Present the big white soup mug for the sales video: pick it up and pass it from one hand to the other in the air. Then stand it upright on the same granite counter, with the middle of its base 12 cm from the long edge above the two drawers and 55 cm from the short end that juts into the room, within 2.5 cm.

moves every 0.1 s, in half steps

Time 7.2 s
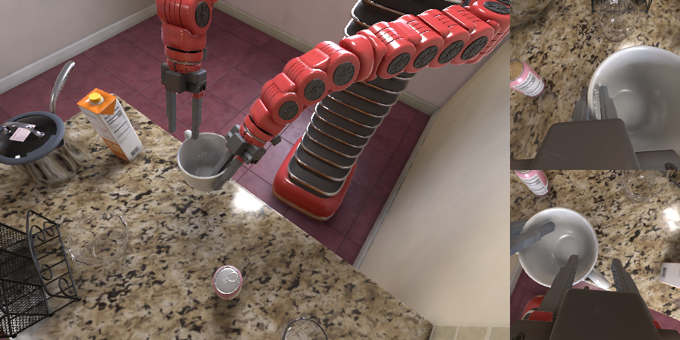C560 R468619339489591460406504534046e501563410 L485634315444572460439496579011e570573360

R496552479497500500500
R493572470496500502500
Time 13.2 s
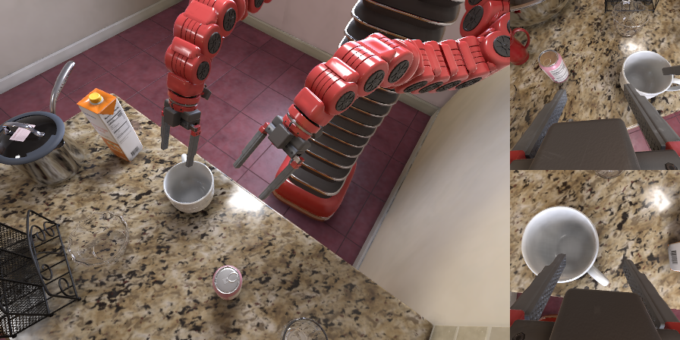C560 R459644341478590463419504559080e501572408 L506622311444573460439496579080e588583362

L503498500
hold
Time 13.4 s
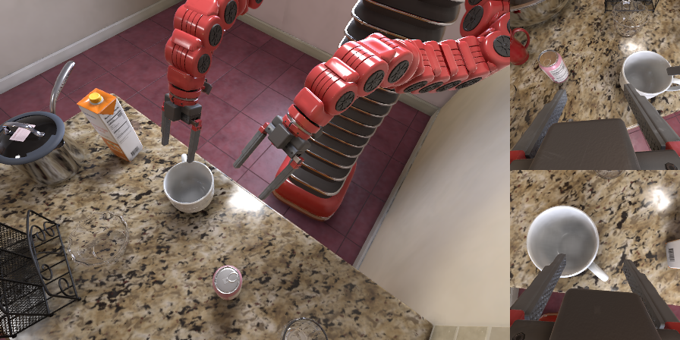C560 R460642342479591463419505559080e501571409 L506622311444573460439496579080e588583362

hold
hold
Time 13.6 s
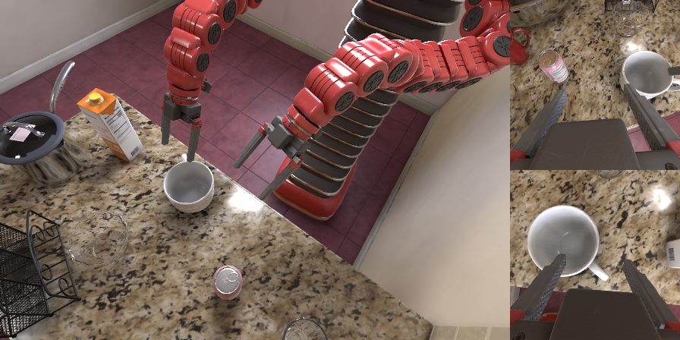C560 R460642342479591463419505558080e501571410 L506622311444573460439496579080e588583362

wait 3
R504494501
R506492499
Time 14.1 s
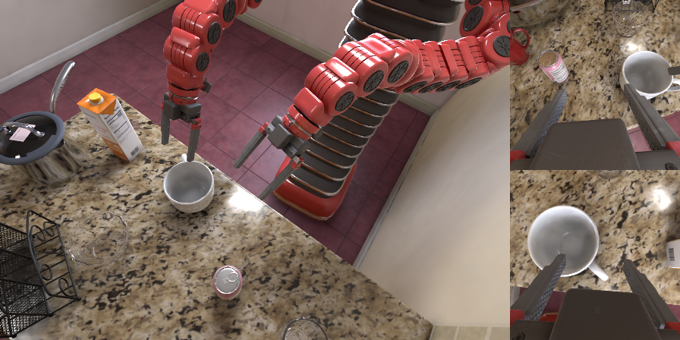C560 R460641342479591463419505558080e501571410 L506622311444573460439496579080e588583362

hold
hold
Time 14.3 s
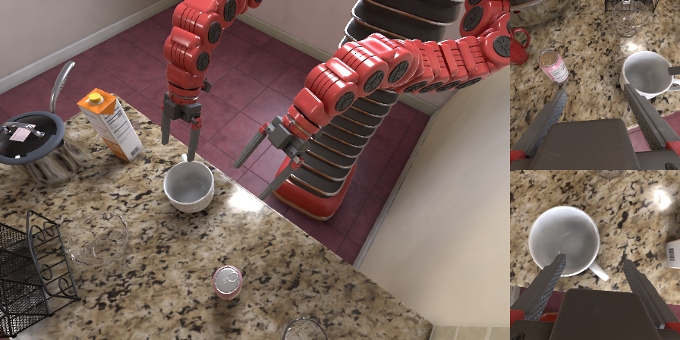C560 R460641342479591463419505558080e501570410 L506622311444573460439496579080e588583362

L503498502
hold
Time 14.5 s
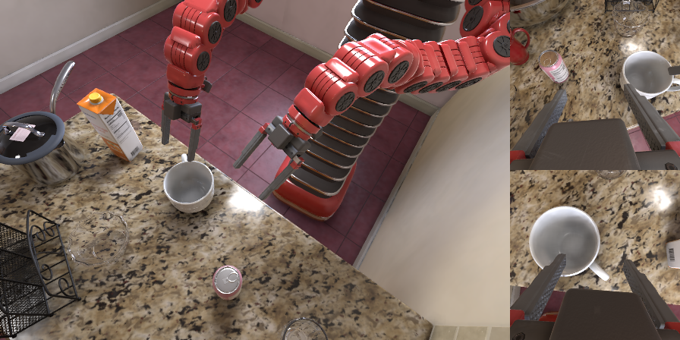C560 R460641342479591463419505558080e501570409 L506622311444573460439496579080e588583362

hold
hold
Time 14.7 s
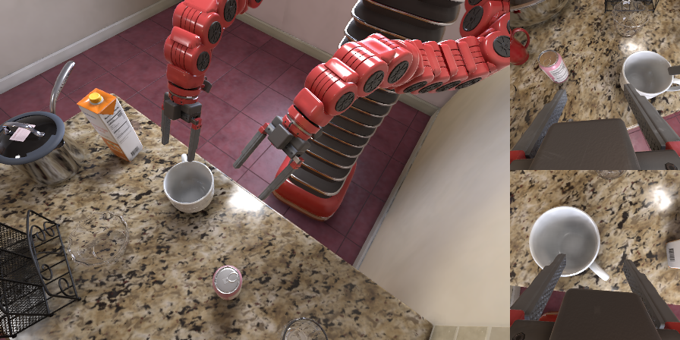C560 R460641342479591463419505558080e501570409 L506622311444573460439496579080e588583362

hold
hold
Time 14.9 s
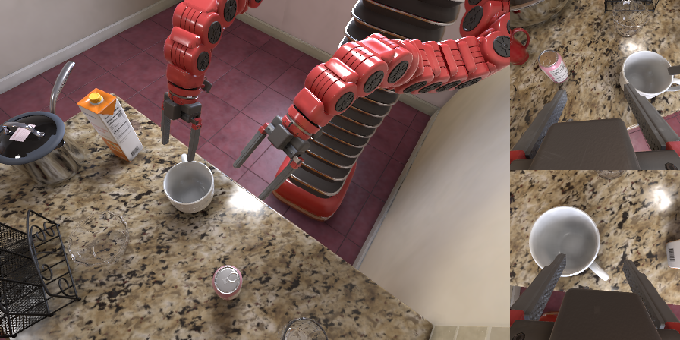C560 R460641342479591463419505558080e501570409 L506622311444573460439496579080e588583362

hold
hold
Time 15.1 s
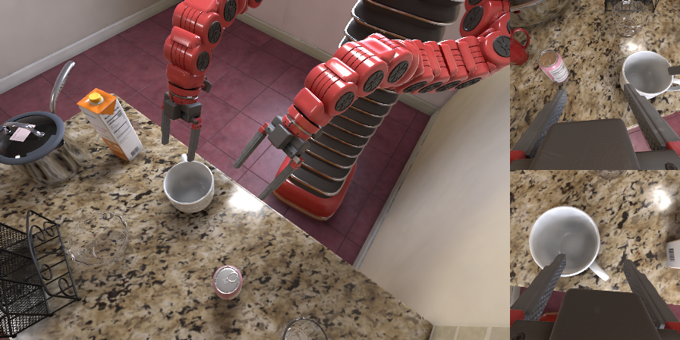C560 R460641342479591463419505558080e501570409 L506622311444573460439496579080e588583362

done
